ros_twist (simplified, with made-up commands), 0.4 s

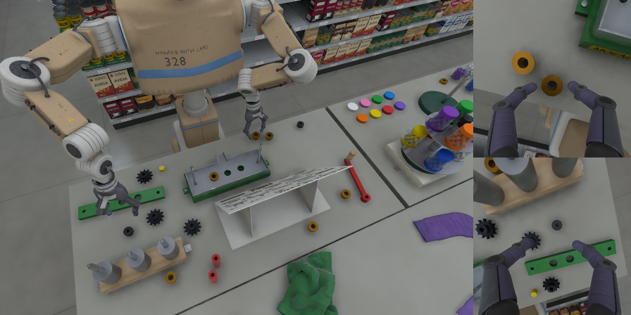R 486 -371 146, 18 -7 -98, -36 -93 0, 68, tips 0 -43 146, 0 42 147. L 248 218 35, 24 9 -97, 33 -94 0, 51, tips 0 34 146, 0 -33 147. Base. Camera 882 -147 944, -50 22 -84, 35 94 3

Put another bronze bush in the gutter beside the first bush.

right_twist: {linear: {x: 0.000, y: 0.000, z: 0.000}, angular: {x: 0.00, y: 0.00, z: 0.00}}
right_gripper: {position: 0.068}
right_thumb: {thumb_x: 0.000, thumb_y: 0.000, thumb_z: 0.000}
right_index: {index_x: 0.000, index_y: 0.000, index_z: 0.000}
left_twist: {linear: {x: 0.000, y: -0.002, z: -0.015}, angular: {x: 0.00, y: 0.00, z: 0.00}}
left_gripper: {position: 0.051}
left_thumb: {thumb_x: 0.000, thumb_y: 0.000, thumb_z: 0.000}
left_index: {index_x: 0.000, index_y: 0.000, index_z: 0.000}
cmd_vel: {linear: {x: 0.000, y: 0.000}, angular: {z: 0.000}}
